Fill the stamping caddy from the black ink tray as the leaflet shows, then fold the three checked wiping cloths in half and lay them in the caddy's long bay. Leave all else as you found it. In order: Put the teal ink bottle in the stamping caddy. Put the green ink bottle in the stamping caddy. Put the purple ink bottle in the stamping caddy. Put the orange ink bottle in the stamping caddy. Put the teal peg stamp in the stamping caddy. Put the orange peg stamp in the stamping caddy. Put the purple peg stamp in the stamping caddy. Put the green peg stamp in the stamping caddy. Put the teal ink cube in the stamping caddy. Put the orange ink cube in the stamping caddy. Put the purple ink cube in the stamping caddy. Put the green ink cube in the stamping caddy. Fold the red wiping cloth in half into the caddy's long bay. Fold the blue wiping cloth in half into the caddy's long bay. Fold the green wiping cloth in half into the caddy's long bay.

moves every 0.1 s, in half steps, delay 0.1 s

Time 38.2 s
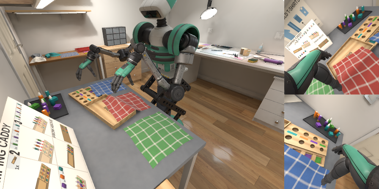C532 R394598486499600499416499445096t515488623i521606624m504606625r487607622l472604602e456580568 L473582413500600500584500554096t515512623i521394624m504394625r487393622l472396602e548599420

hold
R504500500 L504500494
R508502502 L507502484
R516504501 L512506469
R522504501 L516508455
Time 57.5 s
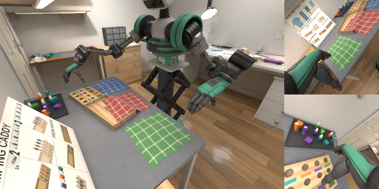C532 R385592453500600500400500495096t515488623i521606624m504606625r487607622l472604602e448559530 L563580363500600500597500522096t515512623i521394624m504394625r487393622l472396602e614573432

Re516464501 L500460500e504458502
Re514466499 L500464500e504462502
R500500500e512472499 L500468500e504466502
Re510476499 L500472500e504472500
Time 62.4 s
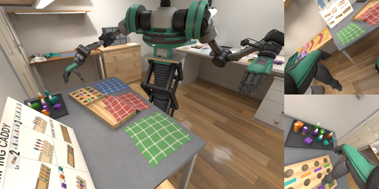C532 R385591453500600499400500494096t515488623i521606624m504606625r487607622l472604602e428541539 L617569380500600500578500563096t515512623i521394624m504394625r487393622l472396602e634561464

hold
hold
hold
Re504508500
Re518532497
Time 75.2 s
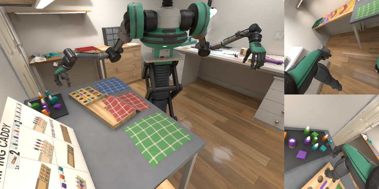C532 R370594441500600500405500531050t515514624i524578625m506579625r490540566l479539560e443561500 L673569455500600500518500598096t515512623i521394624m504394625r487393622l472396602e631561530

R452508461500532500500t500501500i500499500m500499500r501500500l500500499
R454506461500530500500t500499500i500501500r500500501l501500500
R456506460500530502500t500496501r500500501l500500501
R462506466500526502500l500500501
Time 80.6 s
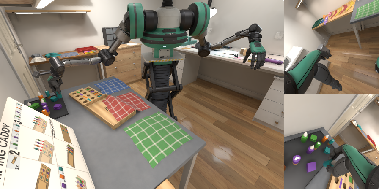C532 R368599430500600500418500557017t515529624i523559625m506563625r490541557l479541551e439562485 L673569455500600500518500598096t515512623i521394624m504394625r487393622l472396602e631561530

R580504496502468494500e525510549
R580506494504468494500e525508545
R580506494504468494500r500502499l500501500e526506541
R578506496502470492500e524502539
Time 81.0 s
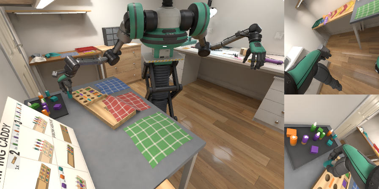C532 R387600429503600502406502534017t515529624i523560625m506563625r490541556l478541551e446565498 L673569455500600500518500598096t515512623i521394624m504394625r487393622l472396602e631561530

R570504496502472494500
R560504495502474494500
R548508495502480496500
R534514498500486496500
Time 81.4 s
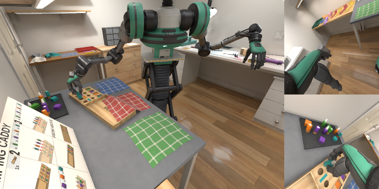C532 R400601429505600504402505517017t515529624i523560625m506563625r490543556l478542551e450565503 L673569455500600500518500598096t515512623i521394624m504394625r487393622l472396602e631561530

R520518499500492498500
R508520500
R502514500
R500508500
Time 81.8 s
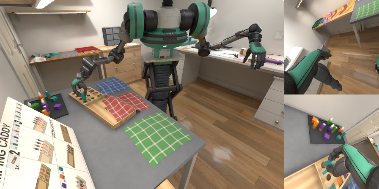C532 R405604428506600505401506511017t515529624i523560625m506563625r490543556l478542551e452565505 L673569455500600500518500598096t515512623i521394624m504394625r487393622l472396602e631561530

R500502500
hold
hold
R502502500
R502506500500500502500t500515496m499490496
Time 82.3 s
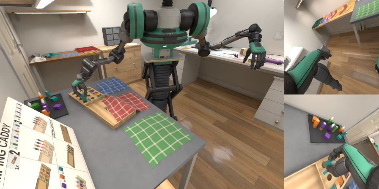C532 R405605428506600505401506511017t515529624i523560625m506563625r490543556l478542551e452565505 L673569455500600500518500598096t515512623i521394624m504394625r487393622l472396602e631561530

R502510500
R502508500500500502500
hold
R500502500
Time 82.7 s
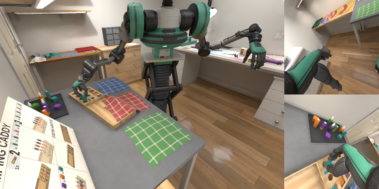C532 R405607428505600505401505511017t515529624i523559625m505563625r490543556l478542551e453565506 L673569455500600500518500598096t515512623i521394624m504394625r487393622l472396602e631561530

hold
R500500500
hold
R500500498
R500502498
R500504500t499515496i500495499
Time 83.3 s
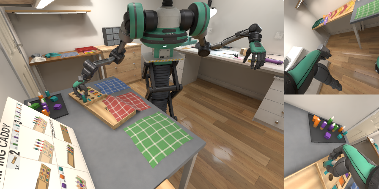C532 R405607428505600505401505511017t515529624i523559625m505563625r490543556l478542551e453566505 L673569455500600500518500598096t515512623i521394624m504394625r487393622l472396602e631561530

R500504500
R500504500
R500504500
R500504500
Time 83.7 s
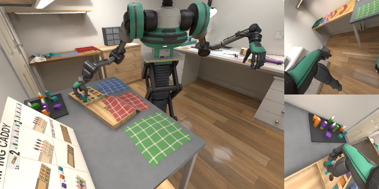C532 R405608428505600505401505511017t515529624i524559625m505563625r490543556l478542551e453566505 L673569455500600500518500598096t515512623i521394624m504394625r487393622l472396602e631561530

R500504500
hold
hold
R500500500
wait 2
R500502500
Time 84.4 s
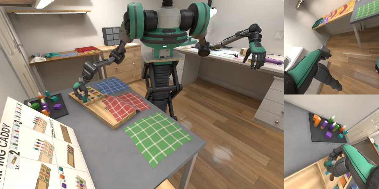C532 R405609428505600505401505511017t515529624i524559625m505563625r490543556l478542551e453566506 L673569455500600500518500598096t515512623i521394624m504394625r487393622l472396602e631561530

R500506500
R500506500
R500506500
R500506500
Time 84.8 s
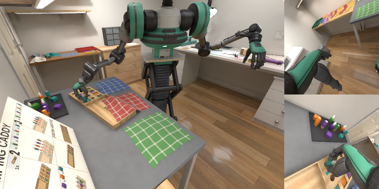C532 R405610428505600505401505511017t515529624i524559625m505563625r490543556l478542551e453566505 L673569455500600500518500598096t515512623i521394624m504394625r487393622l472396602e631561530

R500508500
R500506500
R500506500
hold
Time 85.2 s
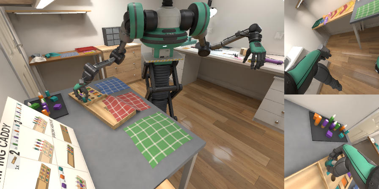C532 R405611428505600505401505511017t514529624i524558625m505563625r490543556l478542551e454566505 L673569455500600500518500598096t515512623i521394624m504394625r487393622l472396602e631561530

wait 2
Rt500508498i499498499m500494498
Rt501500500i500501500m500499500
Rt500499500m500501500
Rt500499500i500502500m500502500
Rt500498500i500502500m500502500
Rt500497500i500503500m500503500
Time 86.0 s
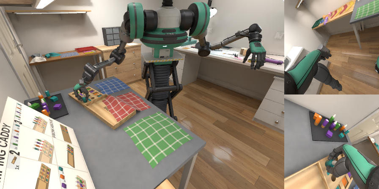C532 R405612428505600505401505511021t514527624i524560625m505565626r490543556l478542551e454566505 L673569455500600500518500598096t515512623i521394624m504394625r487393622l472396602e631561530

Rt500492500i500512501m500508500r500498504l501498502
Rt500491500i500514501m501510500r500499504l500499503
Rt500493500i500512500r500498507l501498505
Ri500506500l500499503
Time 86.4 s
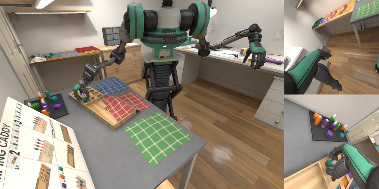C532 R405612428505600505401505511041t514518624i524574626m506575626r490541560l478541554e454566505 L673569455500600500518500598096t515512623i521394624m504394625r487393622l472396602e631561530

Rr500500504l501498504
Rt501500500r500500502
Rr500500502l501499503
Rr500500502
Rr500500502
hold
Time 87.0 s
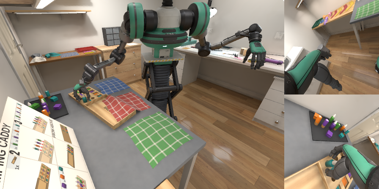C532 R405612428505600505401505511044t515517624i524576626m506576626r490541566l479538559e454566505 L673569455500600500518500598096t515512623i521394624m504394625r487393622l472396602e631561530

hold
R500488500e490494503
R500474500
R500458500
R498448500
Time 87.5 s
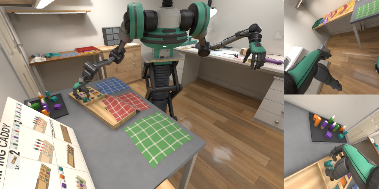C532 R405608428505600505401505511043t515517624i524576626m506576626r490541566l479538559e452565506 L673569455500600500518500598096t515512623i521394624m504394625r487393622l472396602e631561530

R490444497
R478448493500502502500
R451468487498506502500
R425488480494508502500e470494468
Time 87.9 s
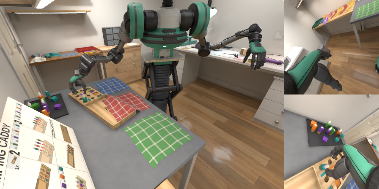C532 R402598427504600504401504512044t515517624i524576626m506576626r490541566l479538559e450565504 L673569455500600500518500598096t515512623i521394624m504394625r487393622l472396602e631561530

R404498475492510502500e466490460
R396500474492510504500e463488454
R392500472492510504500e463486448
R392500472492510504500e463482446
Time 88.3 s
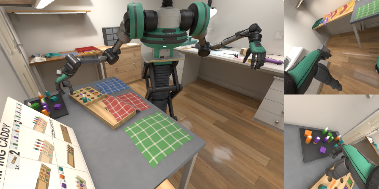C532 R382597422503600499402503518043t515517624i524576626m506576626r490541566l479538559e443563496 L673569455500600500518500598096t515512623i521394624m504394625r487393622l472396602e631561530

R390498472492512506500e463478442
R390500472492512506500e463472440
R390500472490512507500e462468436
R394500470490510507500e462460432
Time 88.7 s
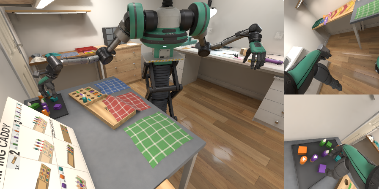C532 R359597416501600494404502526043t515517624i524576626m506576626r490541566l479538559e435558484 L673569455500600500518500598096t515512623i521394624m504394625r487393622l472396602e631561530

R402500471492510506500
R413500477494510506500
R427500482494508504500
R441500485494506504500
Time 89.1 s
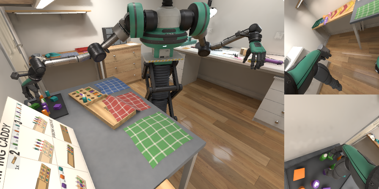C532 R339597411497599489406501533043t515517624i524576626m506576626r490541566l479538559e428549469 L673569454500600500518500598096t515512623i521394624m504394625r487393622l472396602e631561530

R459500488496504504500
R473500491
R486498497
hold
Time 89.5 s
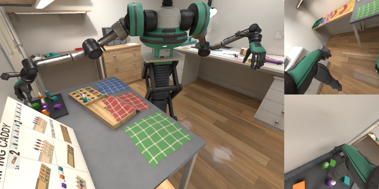C532 R331597409496599487406501535043t515517624i524576626m506576626r490541566l479538559e425541459 L673569454500600500518500598096t515512623i521394624m504394625r487393622l472396602e631561530

hold
hold
R500510500
R500518500
R500526500
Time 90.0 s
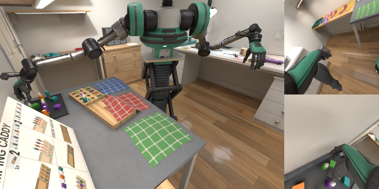C532 R331597409495599487406500535043t515517624i524576626m506576626r490541566l479538559e425540458 L673569455500600500518500598096t515512623i521394624m504394625r487393622l472396602e631561530

R502530502
R502532502
R500532500
R500530500
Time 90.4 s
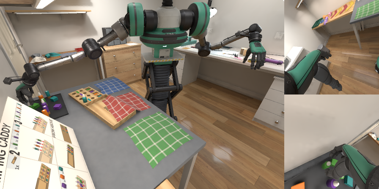C532 R331604409495599487406500535043t515517624i524576626m506576626r490541566l479538559e426540456 L673569454500600500518500598096t515512623i521394624m504394625r487393622l472396602e631561530

R500528500
R500526498
R500518498
R502508500
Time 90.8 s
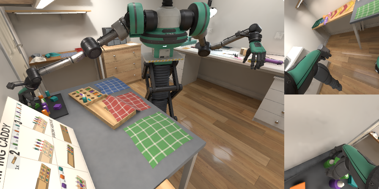C532 R331610409495599487406500535043t515517624i524576626m506576626r490541566l479538559e426537450 L673569455500600500518500598096t515512623i521394624m504394625r487393622l472396602e631561530

R500502502
hold
hold
Rt500503500i500497500m500497500
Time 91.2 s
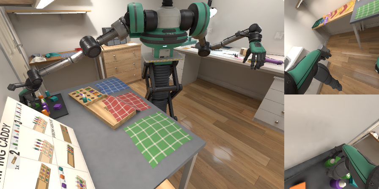C532 R331611409495599487406500535043t515517624i524576626m506576626r490541566l479538559e427536448 L673569455500600500518500598096t515512623i521394624m504394625r487393622l472396602e631561530

Rt500505500i500495500m500494500
Ri500495500
R500500500t500504500i500494500m500494500
Rt500503500i500494500m500494500
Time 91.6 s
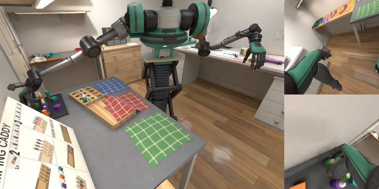C532 R331611409495599487407500535034t515522624i524571626m506570626r490541566l479538559e427536448 L673569454500600500518500598096t515512623i521394624m504394625r487393622l472396602e631561530

Rt500503500i500494500m500494500
Rt500503500i500494500m500494500
Rt500504500i500494500m500494500
Rt500504500i500494500m500494500
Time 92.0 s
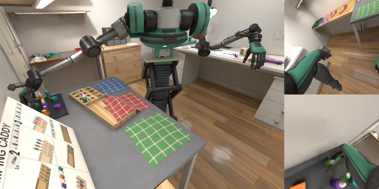C532 R331611409495599487407500535024t515525624i524564626m506563626r490541566l479538559e427536448 L673569454500600500518500598096t515512623i521394624m504394625r487393622l472396602e631561530

Rt500499500i500494500m500499499
Ri500494500
Rt500506499i499498499m500496498
Rt501514497i499497498m500493498r500500498l500501498
